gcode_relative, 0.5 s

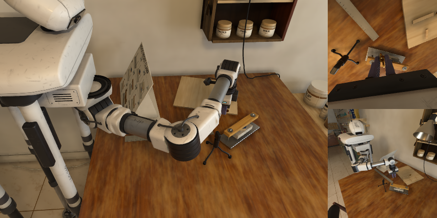R 752 110 950, 12 13 -98, 37 91 17, 15. Base. Camera 444 -659 1616, 4 76 -65, 100 -5 0

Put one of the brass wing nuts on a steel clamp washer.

G91 G1 X25.7 Y-50.3 Z-17.6 A-6.3 B5.6 C25.6 S0.0
